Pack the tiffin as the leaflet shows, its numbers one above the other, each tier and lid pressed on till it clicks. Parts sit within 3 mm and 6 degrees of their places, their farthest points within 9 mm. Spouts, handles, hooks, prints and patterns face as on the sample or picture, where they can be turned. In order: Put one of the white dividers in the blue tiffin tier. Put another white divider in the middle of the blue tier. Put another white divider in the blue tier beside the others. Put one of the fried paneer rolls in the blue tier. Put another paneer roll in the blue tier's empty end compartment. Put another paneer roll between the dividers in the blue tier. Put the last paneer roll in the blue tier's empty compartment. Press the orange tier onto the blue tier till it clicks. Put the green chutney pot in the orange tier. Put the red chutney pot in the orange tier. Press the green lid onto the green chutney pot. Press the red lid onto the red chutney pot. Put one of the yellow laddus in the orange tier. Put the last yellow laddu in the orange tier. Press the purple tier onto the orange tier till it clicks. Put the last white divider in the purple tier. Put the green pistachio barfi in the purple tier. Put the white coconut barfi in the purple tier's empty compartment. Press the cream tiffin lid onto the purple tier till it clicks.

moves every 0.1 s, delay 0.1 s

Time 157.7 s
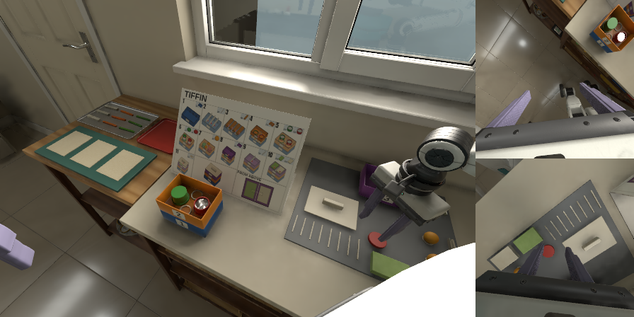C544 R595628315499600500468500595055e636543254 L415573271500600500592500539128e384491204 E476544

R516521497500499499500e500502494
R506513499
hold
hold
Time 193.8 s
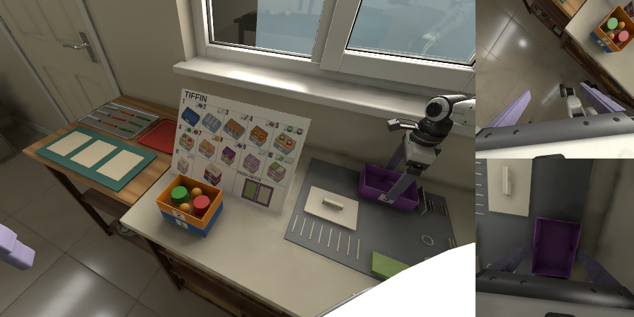C544 R625632357500600500545500589123e626537287 L415573271500600500592500539128e385491204 E476544

R500511500
R500509500
hold
R500501500
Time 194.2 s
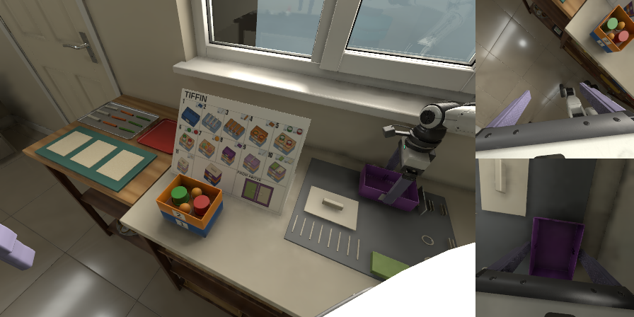C544 R625636357501600500545500589123e625537289 L415573271500600500592500539128e385491204 E476544

R500500500500500500460
R500500500500500500460
R500500500500500500460
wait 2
R500500500500500500490
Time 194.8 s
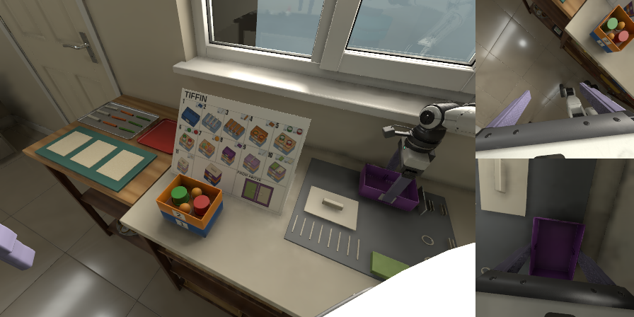C544 R625636357501600500545500589109e625537289 L415573271500600500592500539128e385491204 E476544

R500500500500500500490
R500500500500500500490
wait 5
R500495500
R499489499
R491483492
R481477484
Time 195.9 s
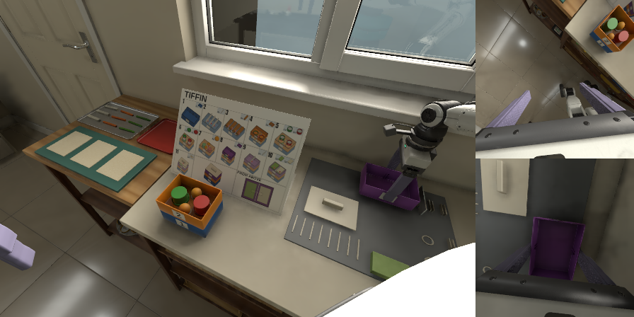C544 R625633356501600500545500589109e627537286 L415573271500600500592500539128e384491204 E476544

R473473478
R468471473
R466470471
R466470471
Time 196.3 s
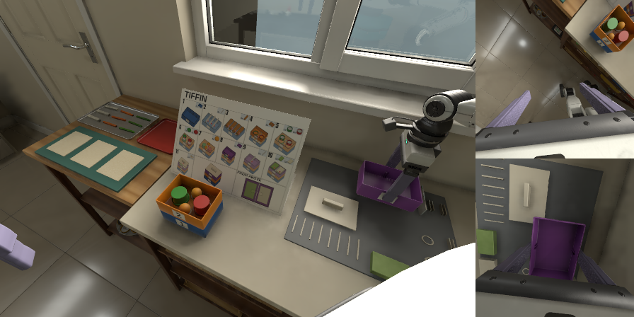C544 R614623348501600501545499589109e631537277 L415573271500600500592500539128e385491204 E476544

R464471472e504504486
R461473473e502505492
R458476477
R454480480498499501500
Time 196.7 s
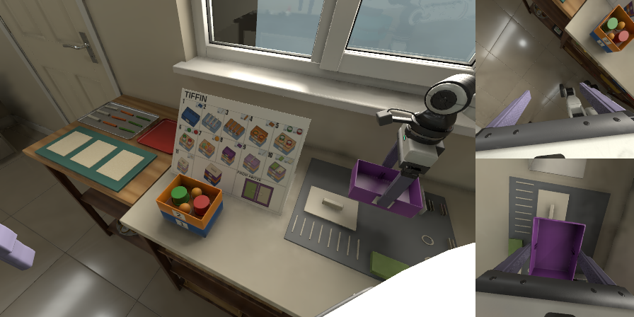C544 R596608335501600501545498589109e633538270 L415573271500600500592500539128e384491204 E476544

R450485485
R447489489
R446492491
R447494492
